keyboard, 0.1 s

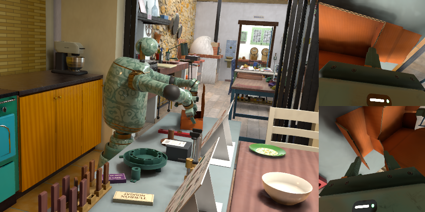R 268 504 2042, 41 76 51, 6 -58 81, 66. L 282 522 2330, 0 100 1, 7 -1 100, 0. Base. Camera 1372, 1 21 98, 100 -7 0

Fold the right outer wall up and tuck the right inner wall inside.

R> d1 w16 k1 e1 l1 x8
